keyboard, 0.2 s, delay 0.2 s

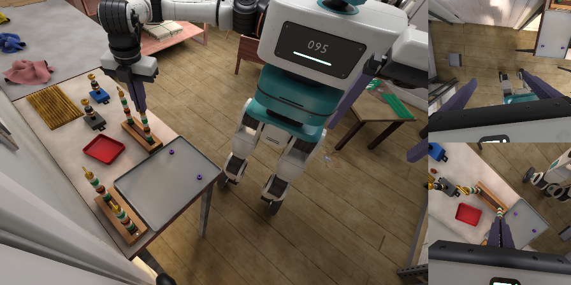R -189 468 484, 0 100 0, 99 0 -16, 3. L 308 274 241, 0 100 0, -87 0 49, 128. Base. Camera 667, 6 79 61, 100 -8 0

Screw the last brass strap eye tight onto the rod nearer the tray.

R> e24 x3
